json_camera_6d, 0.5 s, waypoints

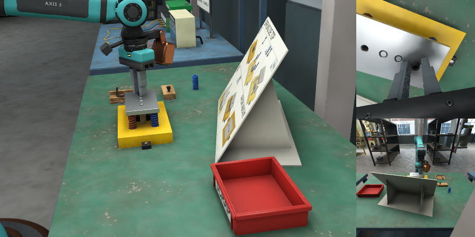R -109 -81 1168, 6 92 38, -65 -26 72, 19. Camera 465, -6 -92 -38
{"arm": {"position": [-0.109, -0.081, 1.168], "rotation": [-0.760, 0.289, -0.582, -0.647, -0.259, 0.717], "gripper": 0.019}}

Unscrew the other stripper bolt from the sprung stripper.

{"arm": {"position": [-0.109, -0.081, 1.168], "rotation": [-0.852, -0.155, 0.499, 0.520, -0.356, 0.777], "gripper": 0.019}}
